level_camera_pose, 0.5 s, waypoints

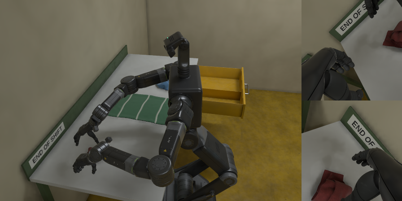R -408 1009 1092, 0 100 0, -100 0 -5, 96, tips 15 -12 123, 21 106 124, 4 106 125, -12 106 122, -28 104 102. L -367 1008 896, -8 100 3, 92 9 -39, 54, tips 15 -12 124, 21 -81 125, 4 -82 126, -12 -82 122, -28 -84 109. Base. Camera 1932, -3 56 83, 100 5 0
R398752523500600500400500495096t500500500i500500500m500500500r500500500l500500500 L408752474492600503592509461054t500500500i500500500m500500500r500500500l500500500 B500500500

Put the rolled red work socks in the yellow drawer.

R404771527500600500400500503096m500501500l500501500 Lr500499500l500500499
